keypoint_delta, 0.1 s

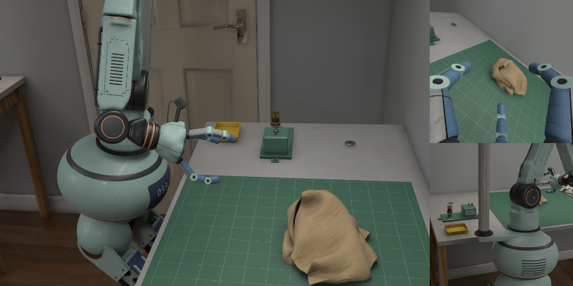R -19 545 1072, 92 37 14, 14 4 -99, 109, tips 0 -65 146, 53 31 147, -53 31 147. Base. Camera 1549, -2 44 90, 100 5 0

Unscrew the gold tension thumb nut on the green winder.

R556504495484546474474540509t500507500i489494500m511494500
